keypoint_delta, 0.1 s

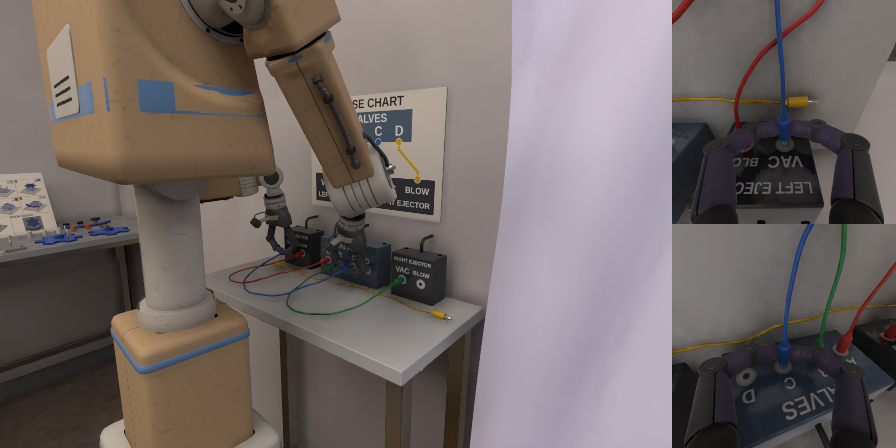R 24 318 938, -6 91 42, -70 -34 63, 8, tips 0 -13 130, 0 12 130. L -149 320 1094, 12 98 13, -76 1 65, 7, tips 0 12 130, 0 -11 130. Base. Camera 1257, 0 21 98, 100 0 0

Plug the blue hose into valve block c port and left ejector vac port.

R502500502495496506506502495t500505498i500492496 L503499503505500495495501504t500492496i500513493
